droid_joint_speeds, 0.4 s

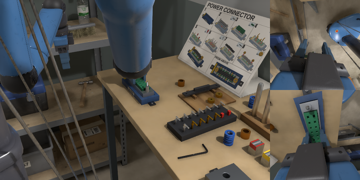R joints -41 31 66 0 -97 153, 484 137 50, 0 0 -100, -93 38 0, 34. L joints 34 -9 129 0 -114 -69, 323 383 105, 9 6 -99, -56 -82 -10, 54. Torso joints 780. Base. Camera -201 -511 545, 62 60 -50, 69 -72 -2

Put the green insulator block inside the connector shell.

[0.00, 0.00, -0.01, 0.00, 0.01, -0.02, 0.48, 0.00, 0.00, 0.00, 0.00, 0.00, 0.00, 0.43, 0.000, 0.000, 0.000, 0.000]
